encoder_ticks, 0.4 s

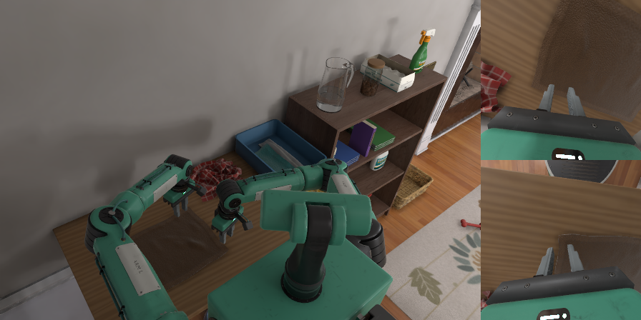R joints 66 42 -77 120 72 -94 62, 477 -144 76, 2 3 -100, -24 97 2, 28. L joints 93 -1 -108 63 100 -76 -105, 662 -79 85, 0 2 -100, -23 97 2, 28. Torso joints 656. Base. Camera -177 371 1158, 57 -49 -66, -62 -78 4
2797,2521,1176,3415,2865,975,2749,28,3102,2037,815,2761,3187,1187,857,28,656,0,0,2048

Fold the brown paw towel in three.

2777,2522,1179,3397,2859,993,2879,28,3047,1897,827,2533,3182,1152,630,28,657,0,0,2048
